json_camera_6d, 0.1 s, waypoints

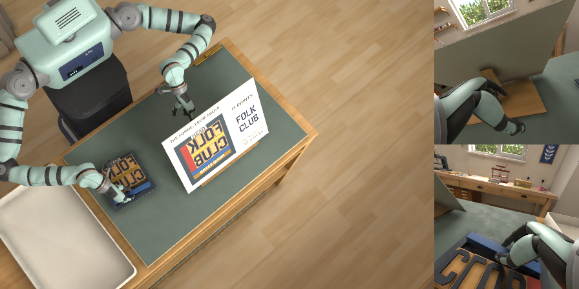R -330 187 1793, 44 2 90, 49 83 -27, 5, tips 15 26 104, 14 50 105, 5 38 52. L -133 -99 1795, -27 64 72, -86 -49 12, 41, tips 12 -3 104, 12 -77 105, 5 -36 62. Base. Camera 1814, 6 -34 -94
{"right": {"position": [-0.330, 0.187, 1.793], "rotation": [0.751, -0.555, -0.357, 0.488, 0.831, -0.265], "gripper": 0.005, "thumb": [0.015, 0.026, 0.104], "index": [0.014, 0.050, 0.105], "middle": [0.005, 0.038, 0.052]}, "left": {"position": [-0.133, -0.099, 1.795], "rotation": [-0.427, 0.588, -0.687, -0.864, -0.488, 0.119], "gripper": 0.041, "thumb": [0.012, -0.003, 0.104], "index": [0.012, -0.077, 0.105], "middle": [0.005, -0.036, 0.062]}, "base": [0.000, 0.000, 0.000]}

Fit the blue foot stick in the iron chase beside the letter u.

{"right": {"position": [-0.328, 0.187, 1.795], "rotation": [0.761, -0.553, -0.339, 0.489, 0.832, -0.261], "gripper": 0.000, "thumb": [0.017, 0.040, 0.100], "index": [0.016, 0.037, 0.100], "middle": [0.005, 0.037, 0.053]}, "left": {"position": [-0.132, -0.099, 1.795], "rotation": [-0.430, 0.592, -0.681, -0.865, -0.486, 0.124], "gripper": 0.041, "thumb": [0.012, -0.002, 0.104], "index": [0.012, -0.077, 0.105], "middle": [0.005, -0.036, 0.062]}, "base": [0.000, 0.000, 0.000]}
